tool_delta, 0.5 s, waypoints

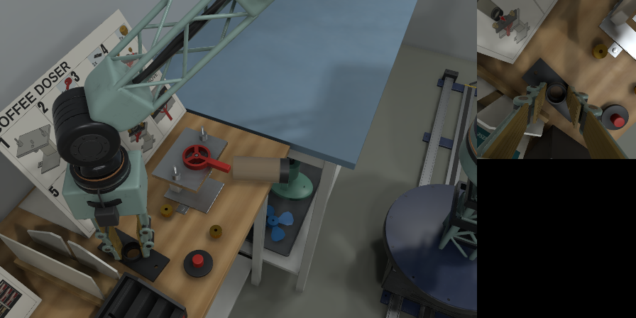R -215 794 440, 0 100 0, 99 0 10, 42. Camera 1629, 0 77 64, 100 0 0

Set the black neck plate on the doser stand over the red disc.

R509508374500500534490
